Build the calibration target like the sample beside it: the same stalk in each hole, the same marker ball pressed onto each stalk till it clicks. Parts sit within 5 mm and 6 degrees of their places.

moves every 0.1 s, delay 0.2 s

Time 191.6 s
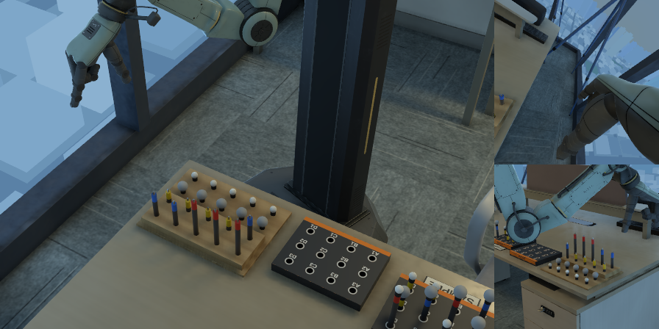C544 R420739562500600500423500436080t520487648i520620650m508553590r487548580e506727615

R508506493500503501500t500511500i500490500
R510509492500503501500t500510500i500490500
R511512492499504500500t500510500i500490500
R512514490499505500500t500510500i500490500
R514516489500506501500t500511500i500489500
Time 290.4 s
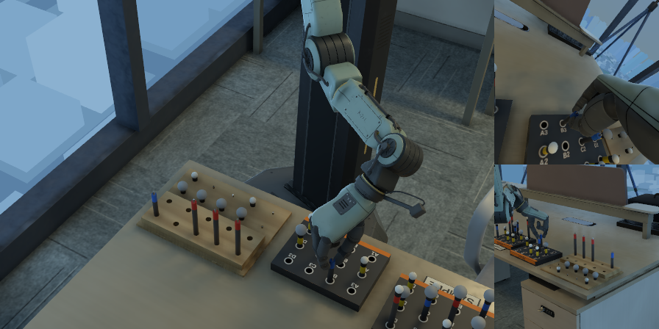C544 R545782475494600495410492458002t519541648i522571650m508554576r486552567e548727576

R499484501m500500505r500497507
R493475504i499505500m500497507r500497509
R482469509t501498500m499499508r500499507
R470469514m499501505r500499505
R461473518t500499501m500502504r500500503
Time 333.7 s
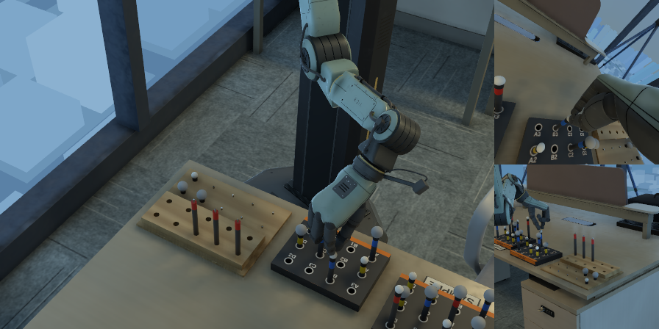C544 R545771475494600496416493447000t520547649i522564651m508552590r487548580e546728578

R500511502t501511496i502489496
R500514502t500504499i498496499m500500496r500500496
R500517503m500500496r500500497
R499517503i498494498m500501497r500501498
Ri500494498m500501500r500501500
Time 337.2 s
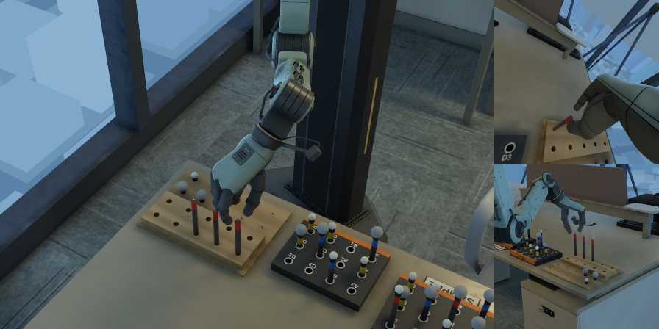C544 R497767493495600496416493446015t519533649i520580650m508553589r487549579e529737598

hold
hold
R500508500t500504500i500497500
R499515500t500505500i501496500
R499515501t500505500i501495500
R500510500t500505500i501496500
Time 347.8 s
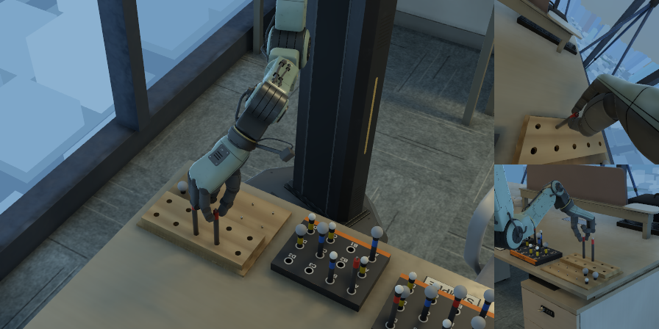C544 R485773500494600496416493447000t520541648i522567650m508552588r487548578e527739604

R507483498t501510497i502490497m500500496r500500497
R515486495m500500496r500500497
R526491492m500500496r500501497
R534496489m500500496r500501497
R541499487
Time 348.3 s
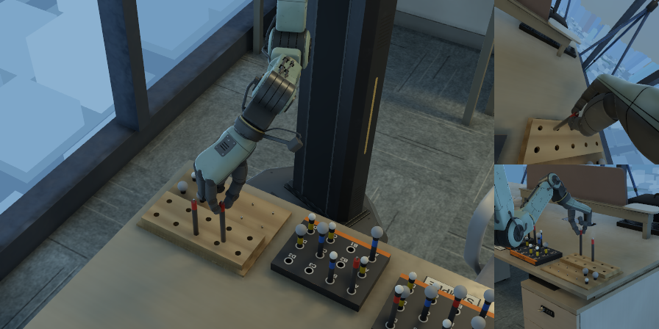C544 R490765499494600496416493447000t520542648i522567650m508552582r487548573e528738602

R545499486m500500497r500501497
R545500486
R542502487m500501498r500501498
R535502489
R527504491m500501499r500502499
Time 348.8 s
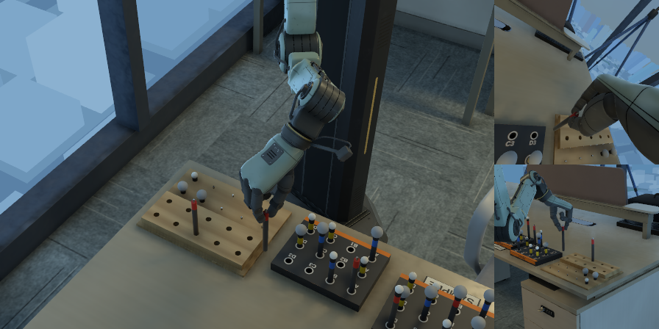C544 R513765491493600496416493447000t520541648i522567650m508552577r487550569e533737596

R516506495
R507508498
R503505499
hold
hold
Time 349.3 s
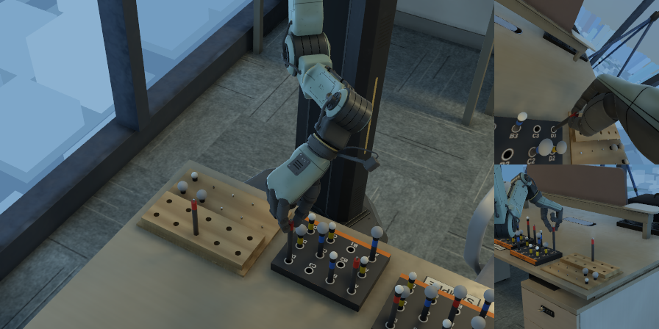C544 R524768488494600497416493447000t520541648i522567650m508554576r487552568e537735592

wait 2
R498500500
R498501501
R499502501
R499502500
R500503500t502509498
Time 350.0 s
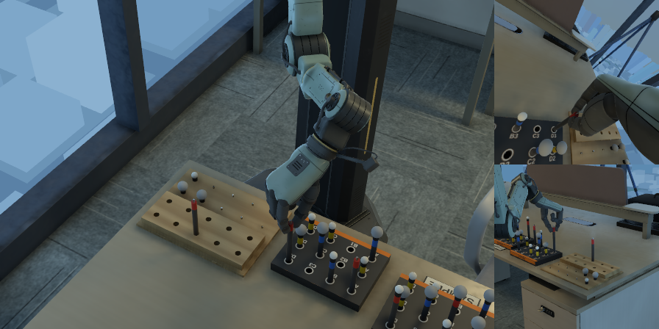C544 R523769488494600497416493447000t520541648i522567650m508554576r487552568e537735592

R500504500
R500507500
R500509500
R500509501
R500508500
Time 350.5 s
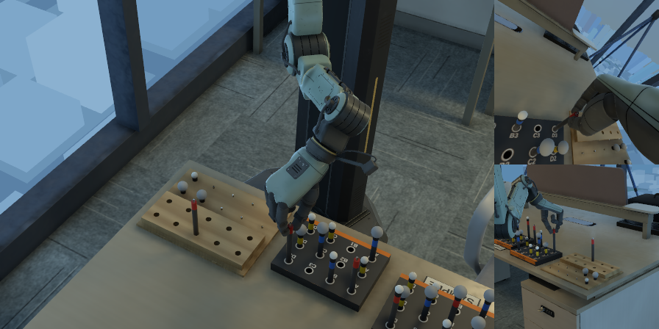C544 R523771488494600497416493447000t520541649i522567650m508554576r487552568e537735593

R500504500
hold
hold
hold
hold
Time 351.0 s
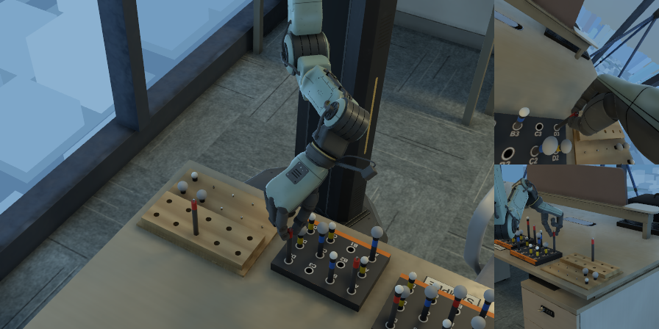C544 R523774488494600496416493447000t520541649i522567650m508554576r487552568e537736593

Rt501505499i500495499
R500500500t500501500i500499500
Rt500499500i500501500
hold
Rt500499500i500501500
Rt500499500
Rt500495500i499505500m500500501r500500501
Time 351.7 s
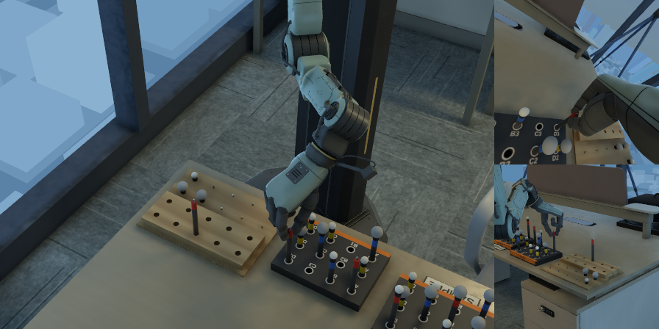C544 R523774488494600497416493447003t520540649i522569651m508554576r487552568e537736593

R500495500t500491500i499510499m500500502r500498505
R499486500t500493500m500499508r500499506
R496477501t500497500i499506500m500499506r500499506
R490471504t500501500m500497506r500499506
R480471508m500498505r500498505
R468478512r500498504
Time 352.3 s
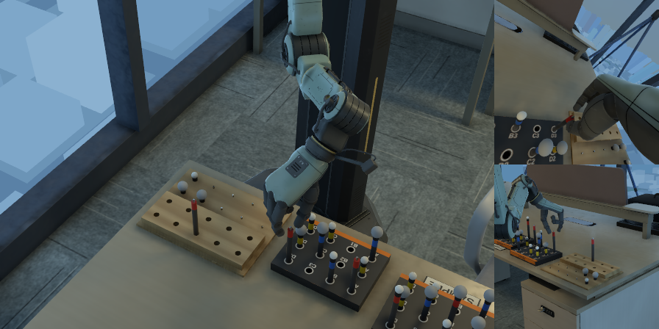C544 R523768488494600496416493447015t520532649i521579650m508553582r487551574e537735592

R459486516
R455494517m500501502
R454500518
R454505518
R455508517m500501501
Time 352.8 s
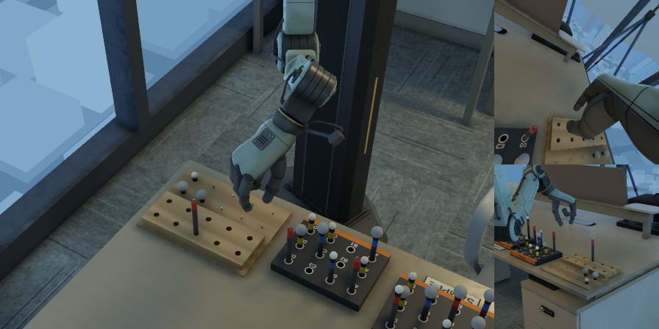C544 R502758496495600497416494446013t520533649i521580650m508551588r487548579e530737598

R456510517m500501501
R460512516
R467512513
R478511509
R488511505
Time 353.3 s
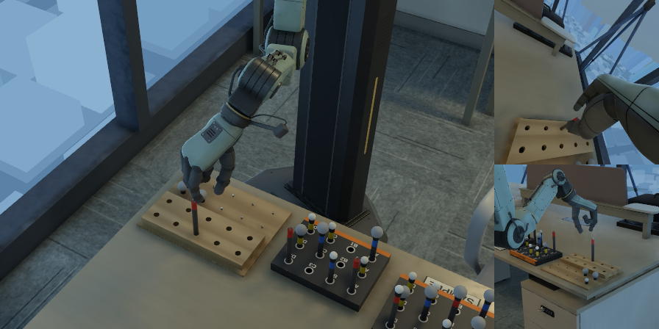C544 R478763506495600497416494446014t520533649i521579650m508552589r487548579e525739605

R495509502
hold
hold
hold
hold
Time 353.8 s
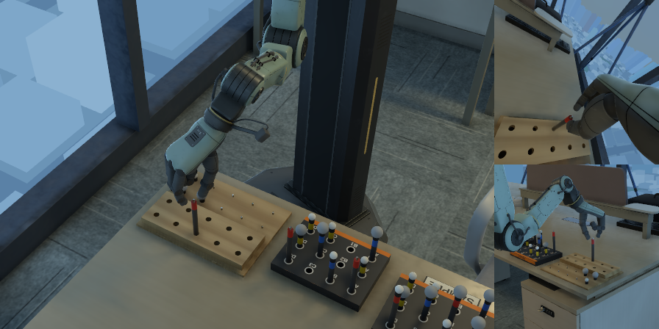C544 R473767508494600497416493447014t520533649i521579650m508552589r487548579e525739607

hold
R500508500t500502500i500497500
R500515500t499505500i500494500
R500514500t499505500
R500510500t500505500i501494500
Rt500505500i501494500
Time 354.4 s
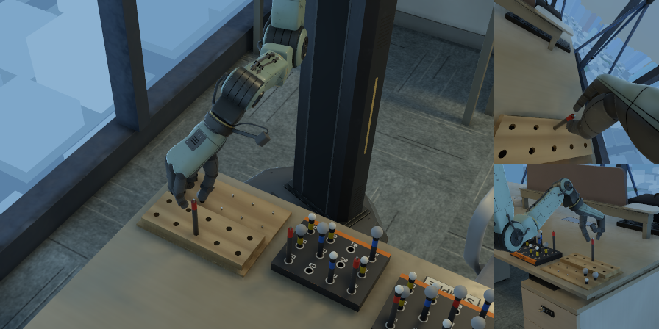C544 R473771508494600497416493447009t520536649i521576650m508552589r487548579e525740608

Rt500505500i501494500
Rt500505500i501494500
Rt500501499i500498499
Rt501505498i501494498m500500499r500500499
Rt501509497i501491497m500500496r500500497
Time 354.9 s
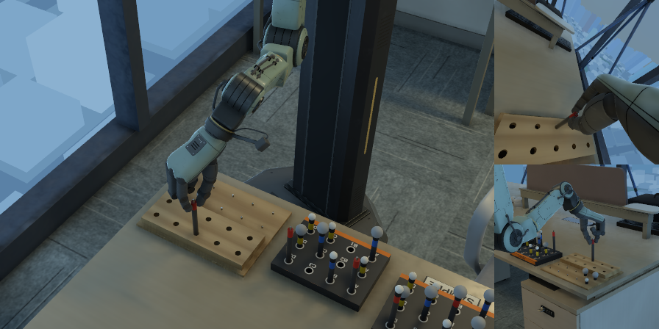C544 R473773508494600496416493447000t519541649i522569651m508552589r487548579e526740609

R500499500t501511497i502490497r500500496
R500491500m500500496
R500480500t501511497i502490496m500500496r500500497
R501468499m500500496r500500497
R504460499m500500496r500500497
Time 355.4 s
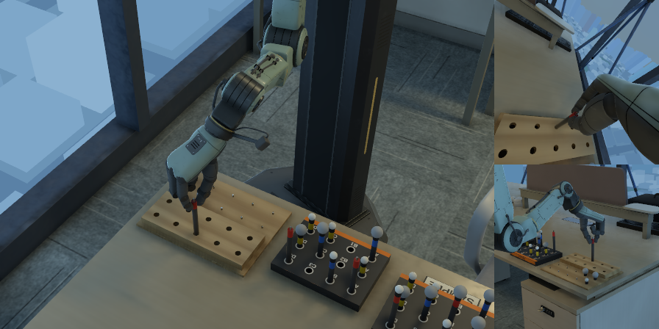C544 R473770508494600496416493447000t520542649i522568650m508552585r487548575e525739608

R513457496500500500500i501490497m500500496r500501497
R523460494m500500496r500501497
R532464491
R539469489t501510497m500501498r500501497
R543475488
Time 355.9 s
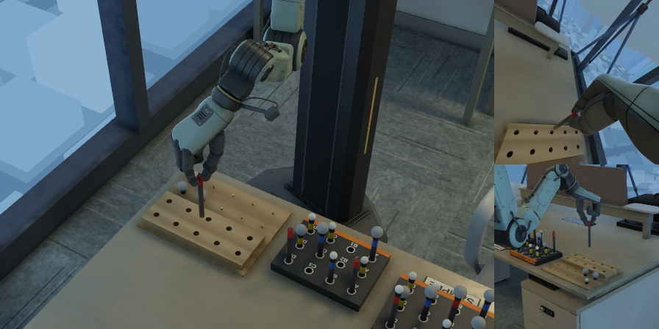C544 R479751506494600496416492447000t520543649i522568650m508552579r487549571e525738601

R546479487
R547483487m500501499r500502499
R548486486
R549490486
R549494486
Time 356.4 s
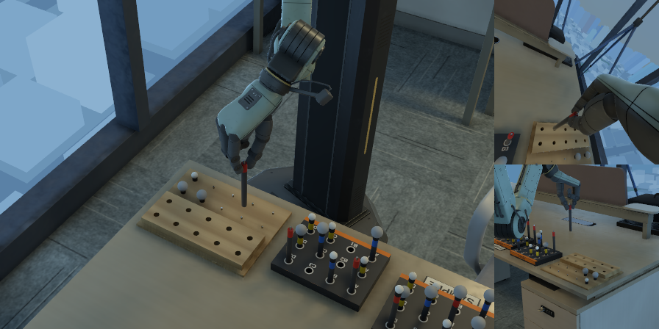C544 R505736499493600496416492447000t520542649i522568650m508554576r487551568e533734588

R549498486
R549502486
R548508487
R547514488
R541524489
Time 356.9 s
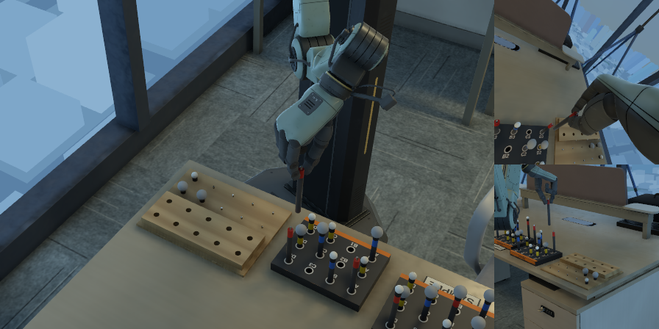C544 R530735491493600496416492447000t520542649i522568650m508554576r487552567e542730581

R533533490
R521541494
R511545497
R504542499
R501535500
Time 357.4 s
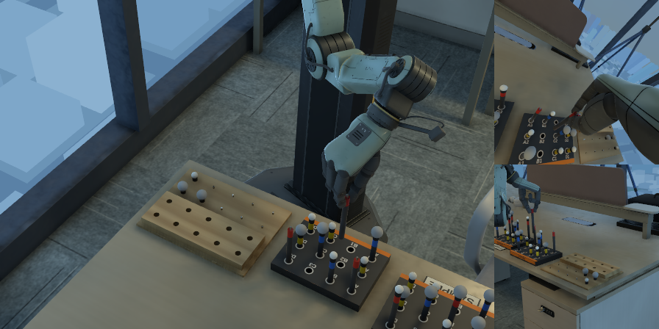C544 R551753485493600497416493447000t520542649i522568650m508554576r487552567e549730582

R499526501
R499517501
R499508500
hold
hold
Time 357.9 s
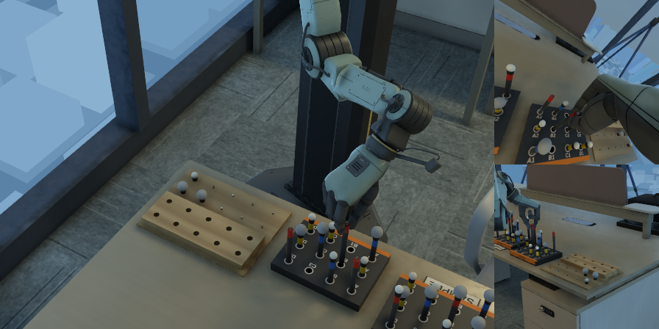C544 R552768485494600497416493447000t520542649i522568650m508554576r487552567e548731586

hold
hold
R500503500
R500507501
R500509501
R500509500
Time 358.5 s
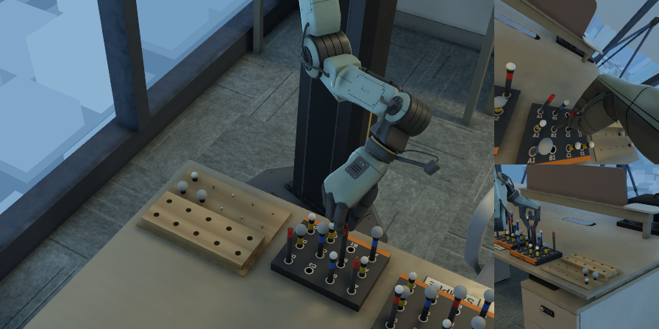C544 R552768485494600496416493447000t520542649i522568650m508554576r487552567e548731586

R499509500
R499508500
R500504500
hold
hold
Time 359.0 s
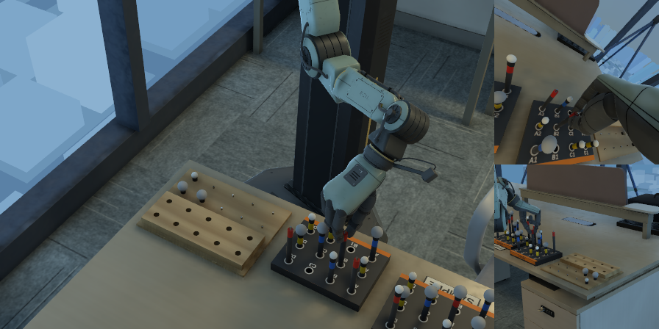C544 R551774485494600496416493447000t520542649i522568650m508554576r487552567e547732587

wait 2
Rt501505499i501495499
R500499500t500499500i500499500
Ri500501500
hold
Rt500500499i500501500
Rt500499500i500501500
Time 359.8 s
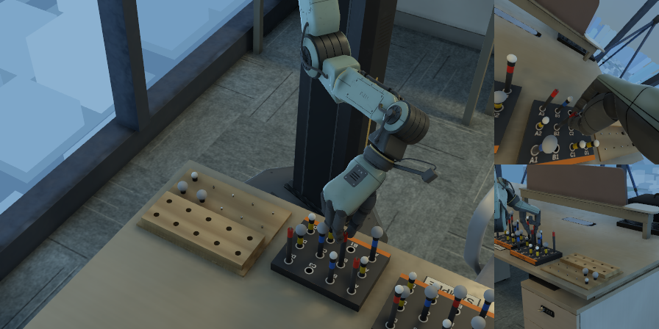C544 R552773485494600496416493447002t520541649i522569651m508554576r487552567e547732587

Rt500495500i499505499m500500501r500500501
R499495501t500492500i499509499m500501504r500498505
R499486501500501500500t500490500i498511500m500498508r500499506
R493483505500503500500t500489500i498512500m500498509r500499506
R483485511500505500500t500493500r500499506
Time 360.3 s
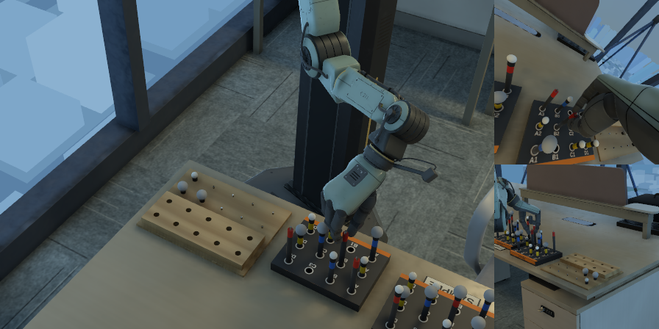C544 R551772486494600496416493447012t520535648i521576650m508555579r487551570e547732586

R473491518500507500500t500497500r500498505
R464497524500508500500i500501500m499500503r500498504
R460503527500509500500
R459507527500510500500m500500503
R459509528501510501500r500500501
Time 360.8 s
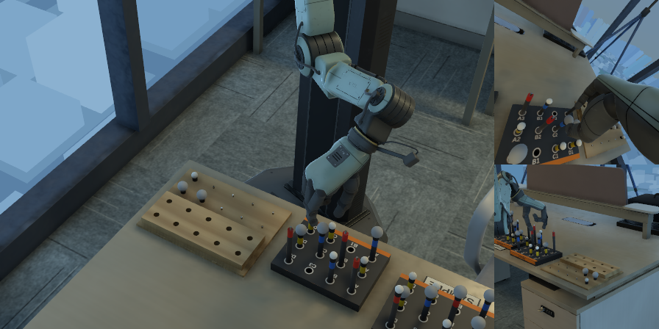C544 R540766493494600496411493456024t519527649i520586650m508552587r487549578e543734591

R459510528501510501500
R459511527500510501500
R459512527500510501500
R459512527500510500500
R459513527500510500500
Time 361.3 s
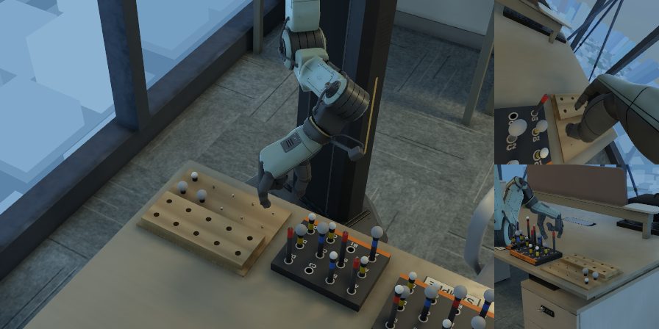C544 R517771509494600498404493474023t519527649i520586650m508552589r487548580e535739604

R460514527501510501500
R460514526501510501500
R461515526500510501500
R461515526500510501500
R465515524500509501500
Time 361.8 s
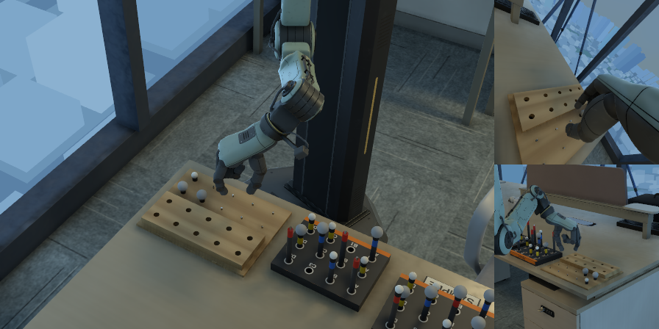C544 R492780526494600499400494495023t519527649i520586650m508552590r487548580e531741617

R470513520500507501500
R479512514500505501500
R489511507500503501500
R495508503
R498504501500501501500
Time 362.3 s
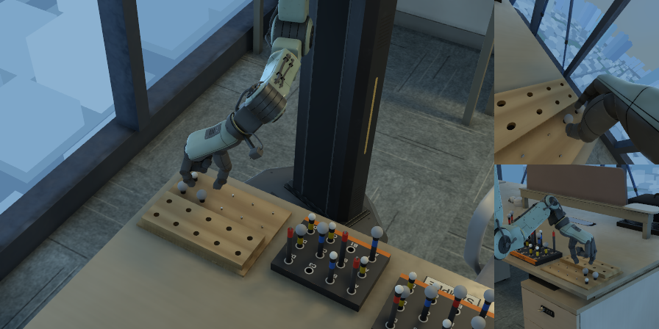C544 R476787537494600500401494508023t519527649i520586650m508552590r487548580e530741622

hold
hold
hold
hold
R500507499t500503500i500497500
R500515499t500505500i500495500
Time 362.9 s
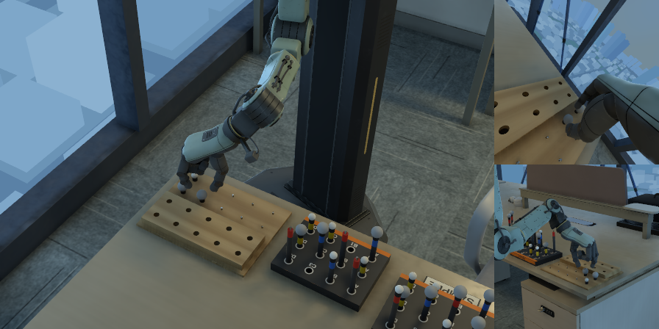C544 R475789537493600500401493509023t519527649i520586650m508552590r487548580e530741622

R500515500i500495500
R500510500t500504500i501495500
Rt500503500i501495500
R500501500t500503500i501495500
Rt500504500i500495500
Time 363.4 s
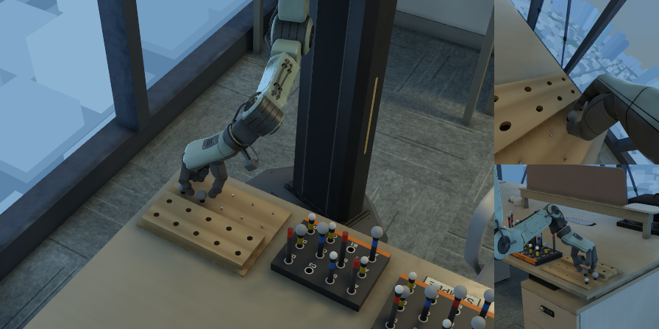C544 R475795537493600500401493509015t520532649i521580650m508552590r487548580e530741622

Rt500504500i500495500
Rt500504500i500495500
Rt500501500i500498500
R500498500t500505498i501495498m500500498r500500498
R501490499500499500500t501509497i502491497m500499496r500500496
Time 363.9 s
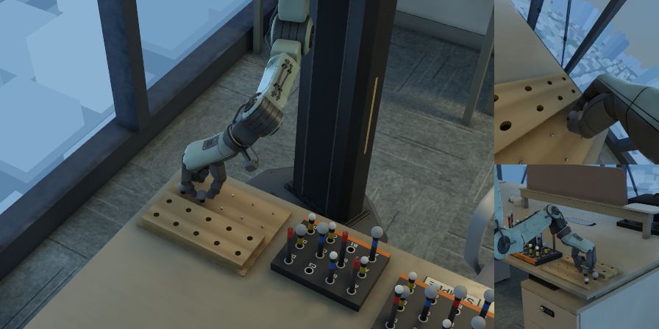C544 R475795537493600500401493509009t520536649i521574651m508552590r487548580e530741622

R504482497500497500500t501510497
R513476491500495500500t501510498i501491498m500500496r500500496
R524473485500493500500m500500496r500500497
R532473479501492500500i501491497m500500496r500500497
R536476475501491500500m500500496r500501497
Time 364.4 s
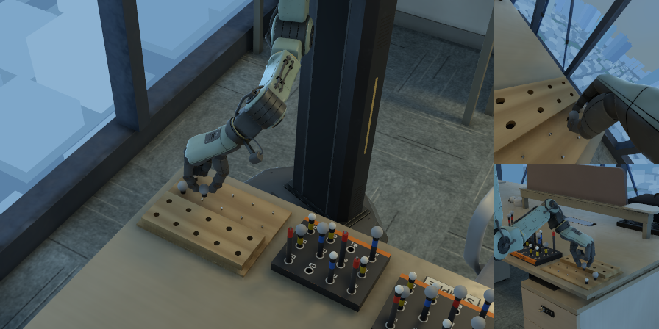C544 R479786534493600499400493504007t519537648i521573650m508552585r487548575e531741621

R539479474500490499500
R540480473500490499500m500500496r500501497
R540482473500490499500
R541483473500490499500m500501497r500501497
R542484473500490499500
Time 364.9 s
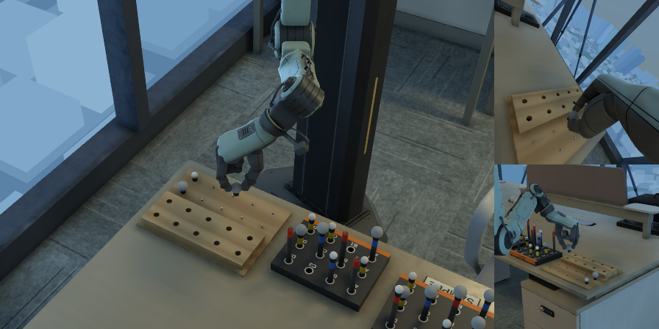C544 R500773520492600499401492486007t519537648i521573650m508552579r487549570e532740612

R541485472500491499500
R541486472500491499500t502510498m500501499r500502499
R541487472500490499500
R542488472500490500500
R542489473500490500500
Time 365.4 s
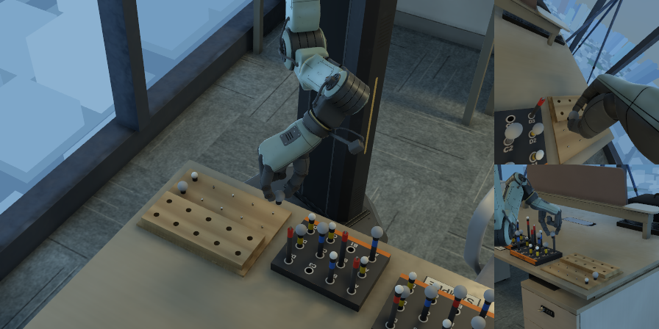C544 R523765505493600498406493468008t519537649i521573650m508554576r487551568e538737598

R541491473500490499500
R539492474500491499500
R533495478500492499500
R526500483499494499500
R516506490499496499500
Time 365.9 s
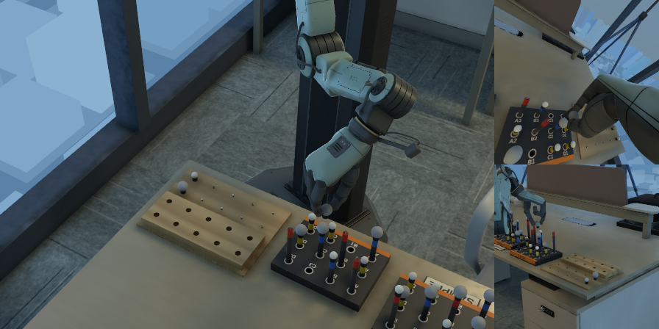C544 R546760489493600497413493451008t519537649i521573650m508554576r487552567e547731586

R507508495
R502506499
hold
hold
hold
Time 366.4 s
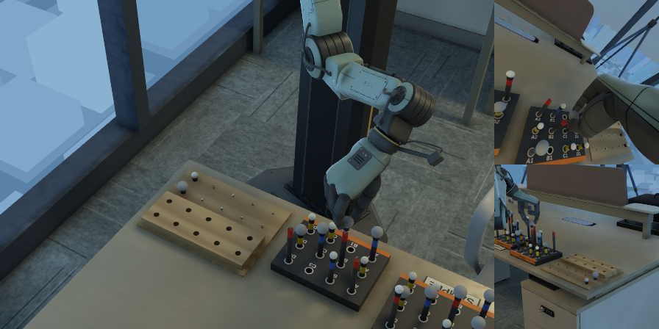C544 R552762485494600496415493447008t519537649i521573650m508554576r487552567e548731584

hold
R500503500
R500505499
R499506500500499499500t503510497i501492498
R499504500
R499502500500500499500
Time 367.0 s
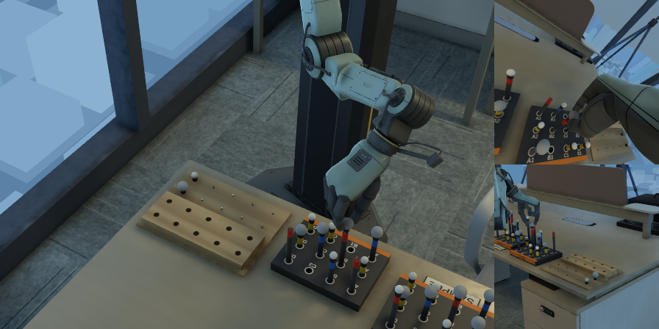C544 R552764485494600496416493447008t519537649i521573650m508554576r487552567e548731585

hold
hold
R500501500t501507498i501493498
Rt500502499i500498499
Rt500499500i500501500
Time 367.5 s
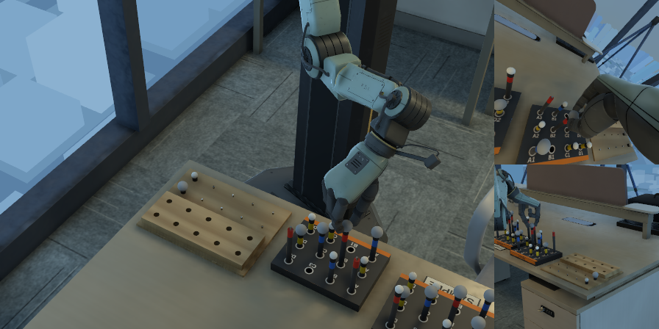C544 R552765485496600496416494447008t521537648i521574650m508554576r487552567e548731585

hold
Ri500501500
R500499500t500499500i500501500
R500494500t500497500i499502500
R500488500
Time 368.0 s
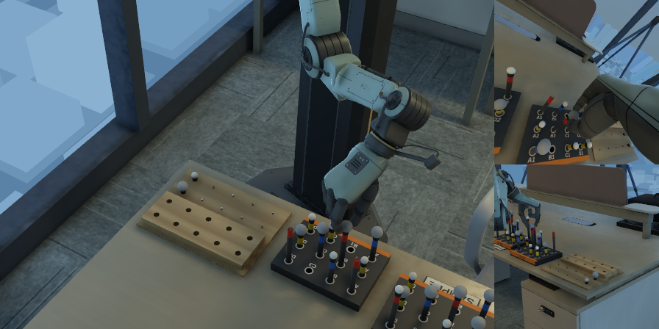C544 R552765485496600496416494447010t520536648i521576650m508554576r487552567e548731585

R501486500500500501500t500499500i500502500m500500502r500499503
R501487501i500502500m500500505r500499506
R501492501500500501500m500499505r500499506
Rt499500500m500499508r500499506
Rm499500505r500498505
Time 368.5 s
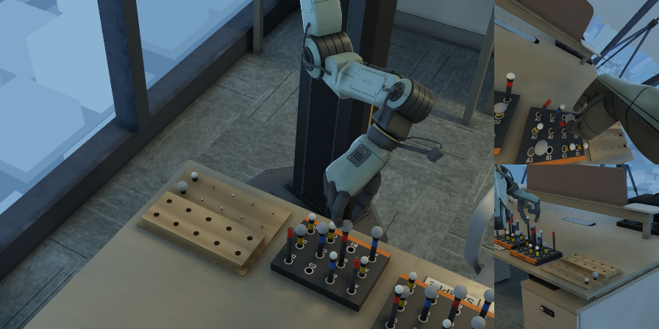C544 R552759485495600496416493447014t520533648i521579650m508554579r487551572e549730584

Rm499501505r500498505
Rt500501500i500498500m500500505r500499504
R499501500t500504500i500494500
Rr500500501
R500501500t500504500i501494500
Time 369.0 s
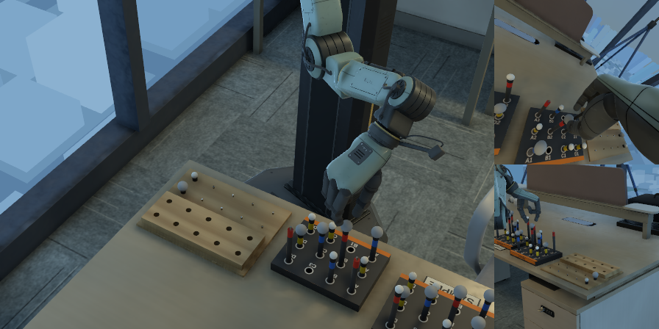C544 R552759485494600496416493447013t520534648i521579650m508553588r487549579e549730584

Rt500503500i501494500
Rt500503500i501494500
Rt500503500i501494500
Rt500504500i501494500
Ri500494500
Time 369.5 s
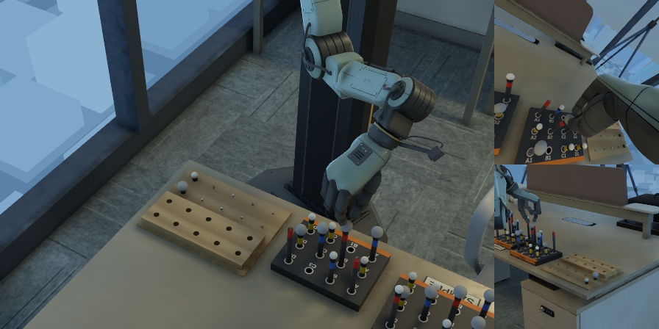C544 R552759485494600496416493447003t520539648i522570651m508553589r487549580e549730584

Rt499504500
R500501500t499504500
Rt500504500i500499500
Rt500504500
Rt500504500
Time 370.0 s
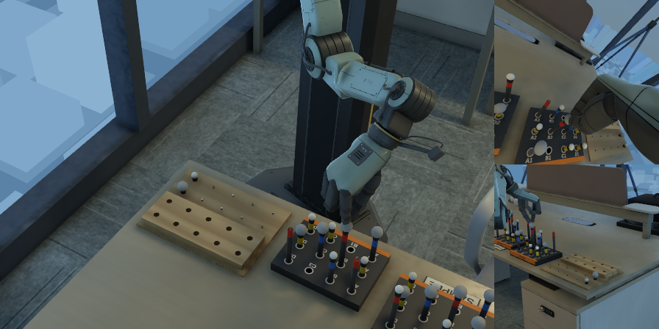C544 R552760485494600496416493447000t519545649i522563650m508553590r487549580e549730584

R500501501t500501500i500498500
R500506501t501504499i501495499m500500498r500500498
R500511501m500500496r500500496
R499513502i501494498
R499518503t501507498i501493498m500500497r500500497
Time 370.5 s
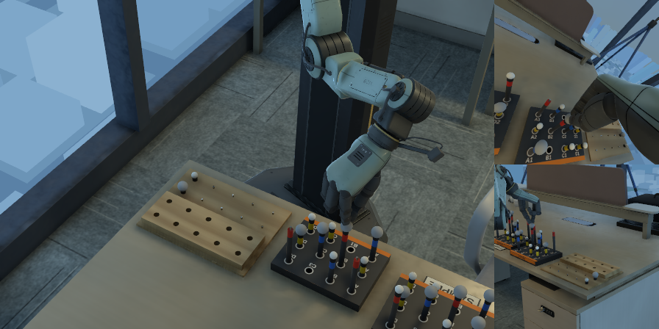C544 R552761485494600496416493447000t519547649i522562650m508553588r487549579e548731584

R499518502i501494498r500500499
hold
R500514501
R500509500
R500504499
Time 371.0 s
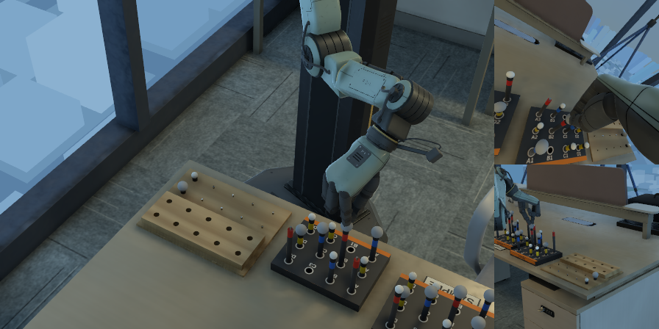C544 R552762486495600494416492447000t519546649i523560650m508553585r487549575e548731585

R499500499
R499496500m500500501
R500493500
Ri500495499
R500498500t502508497i501494498
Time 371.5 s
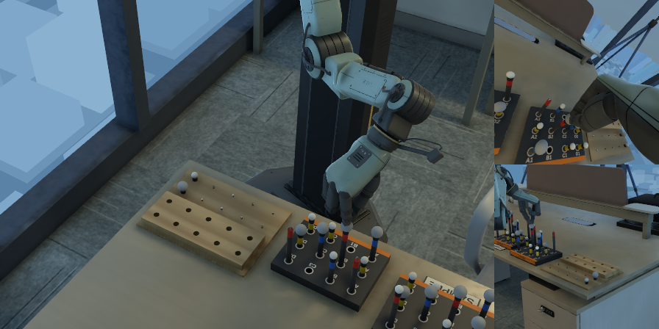C544 R552761485494600496416493447000t519547649i523560650m508553585r487549575e548731584

Rt501508498i501494498m500500499
Rt501507498i500497499m499500500
Ri500497499r500500501
Rt501506498i500498499m500500501
Rt502508498i501496499r500500501
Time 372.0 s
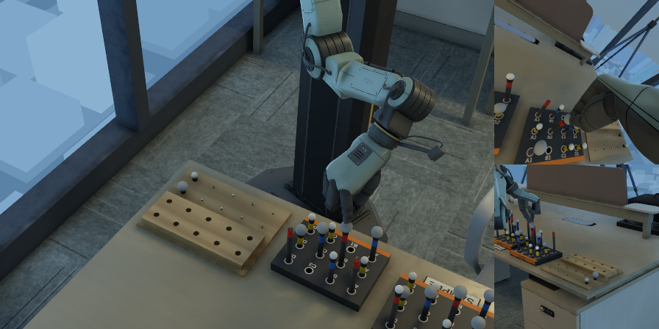C544 R552759485494600496416493447000t518546649i523560650m508553585r487549575e549730584

Rt501503499i500501500m500500499r500500499
Rm500500501r500500501
Rt501504499i500499500m500500501
R498495502t501499499i500502500
R494490505500501500500t501491500i499511501m500500502r500500502
